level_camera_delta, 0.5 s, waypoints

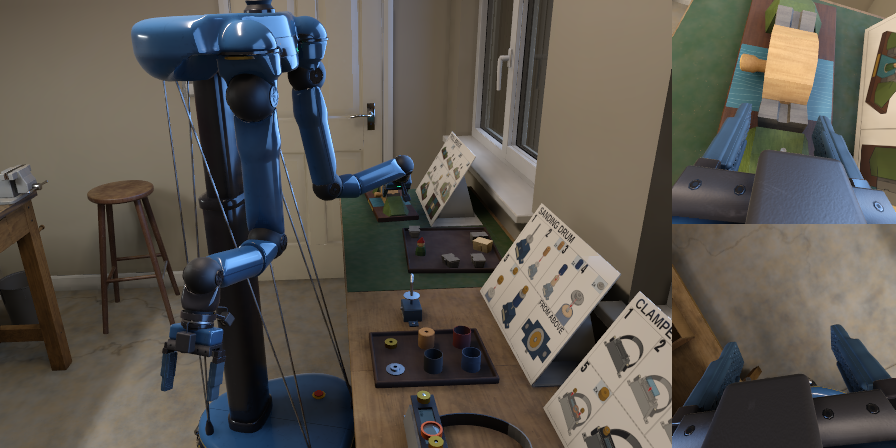R -311 684 874, -14 91 -40, -95 0 33, 94. L 205 680 2038, -7 69 72, 100 0 10, 66. Base. Camera 765, -1 37 93, 100 3 0

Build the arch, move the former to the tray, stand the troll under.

R500500500 L547488312465543530503 B500500500
